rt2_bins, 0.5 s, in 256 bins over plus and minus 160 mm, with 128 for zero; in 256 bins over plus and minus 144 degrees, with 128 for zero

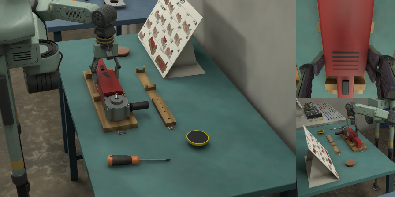R 469 86 90, 0 0 -100, -100 1 0, 73. Base. Camera 154 -1377 974, 26 79 -55, 95 -30 3

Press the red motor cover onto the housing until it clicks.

0 128 128 121 128 128 128 125 128 128 128
